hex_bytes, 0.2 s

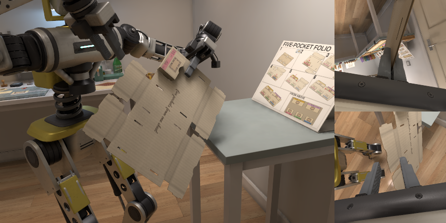R -138 74 671, 31 85 44, 84 -3 -54, 35. L 53 164 827, -46 53 -72, 55 -47 -69, 1. Camera 1191, -2 33 95, 100 6 0

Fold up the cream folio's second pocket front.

8068F082A7AE80F80FADE8098047F97E5806644FFB
